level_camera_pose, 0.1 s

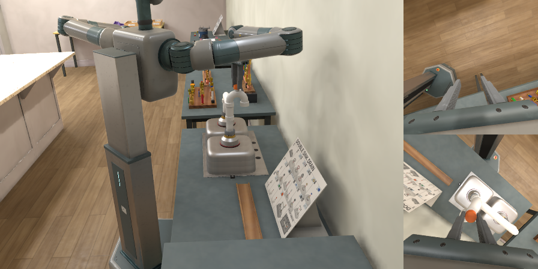R 156 538 1749, 0 100 0, -52 0 85, 34. L -467 577 2214, 0 100 0, 16 0 99, 60. Base. Camera 984, -2 42 91, 100 4 0
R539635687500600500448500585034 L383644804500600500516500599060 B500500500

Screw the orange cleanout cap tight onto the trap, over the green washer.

R539635687500600500508500600000 L383644803
